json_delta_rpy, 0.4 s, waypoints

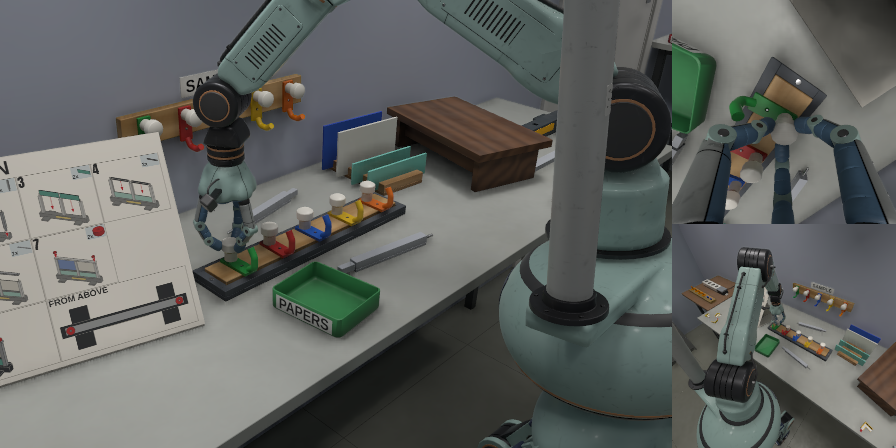R 477 262 69, -1 -1 -100, 100 6 -1, 25, tips 0 -20 146, 18 11 146, -19 8 146. Base. Camera -362 905 662, 60 -65 -47, -72 -69 4

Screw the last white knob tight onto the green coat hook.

{"arm": {"position": {"x": 1.9, "y": 2.4, "z": 2.1}, "rotation": {"roll": 0.0, "pitch": -0.4, "yaw": 3.1}, "grip": 0.19, "thumb": {"thumb_x": 0.0, "thumb_y": -2.5, "thumb_z": 0.1}, "index": {"index_x": 2.2, "index_y": 1.3, "index_z": 0.1}, "middle": {"middle_x": -1.8, "middle_y": 1.4, "middle_z": 0.1}}}
